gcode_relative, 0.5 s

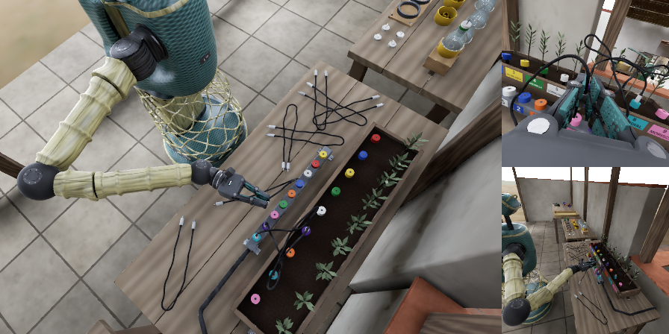R 743 -365 152, 98 18 -3, 18 -98 -1, 11. Camera 931 -606 1100, -28 30 -91, 81 59 -5

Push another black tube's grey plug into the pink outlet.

G91 G1 X26.3 Y5.9 Z-24.7 A-0.2 B-1.4 C-0.6 S0.0
